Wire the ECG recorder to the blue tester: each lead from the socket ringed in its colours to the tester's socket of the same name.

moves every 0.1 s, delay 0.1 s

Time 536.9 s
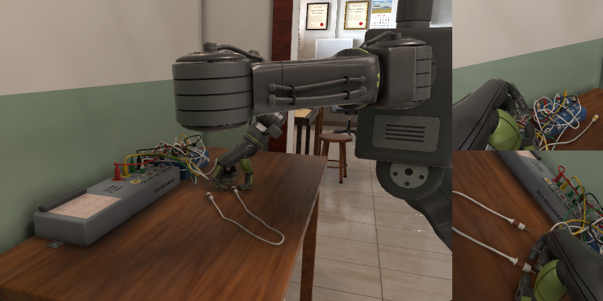C513 R507582487501600492401499483012t517528606i517566608m507544574r490540566l479539560e564515563 L487530484500576565581538456012t517473606i518434608m507457575r490460566l479461559e498506366

Ri500495500
hold
Rt500502500i500495500
Rt500503500i501495500
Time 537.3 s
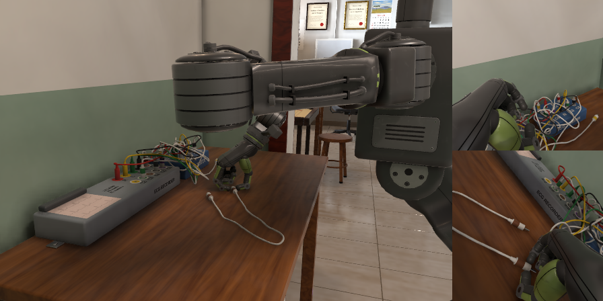C513 R507582487501600492401499483004t518532606i518559608m507544574r490540566l479539560e564515563 L487530484500576565581538456012t517473606i518434608m507457575r490460566l479461559e498506366

hold
Rt500501499i500498499r500500499
Rt501505497i501496497m500500497r500500497l500500498
Rt501508496i501493495
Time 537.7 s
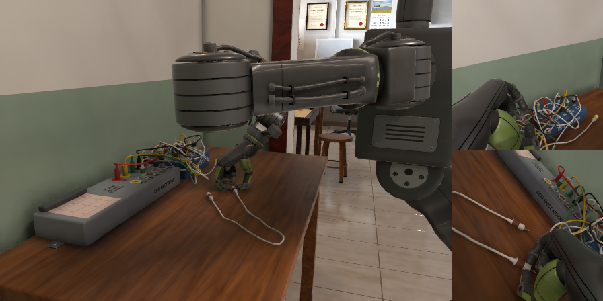C513 R507582487501600492401499483002t518533606i519557608m507544574r490540566l479539560e564515563 L487530484500576565581538456012t517473606i518434608m507457575r490460566l479461559e498506366

R501501500m500500497r500500497l500500497
Rt500508497i501492497m500500497r500500497
Rt501508497m500500497r500500497l501501498
R501501500m500500497r500500497l501501498
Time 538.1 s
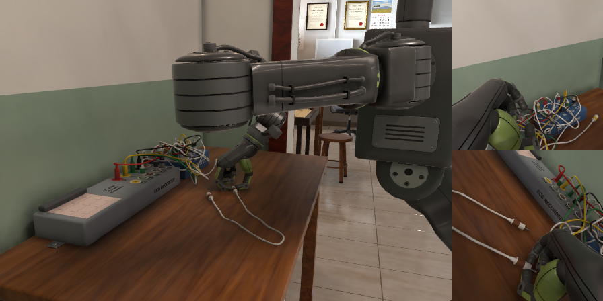C513 R507582487501600492401499483001t518535605i519557606m507544570r490540562l479539557e564515563 L487530484500576565581538456012t517473606i518434608m507457575r490460566l479461559e498506366

Rm500500497r500500497l500501498
hold
Rm500500497r500501497l500500498
hold
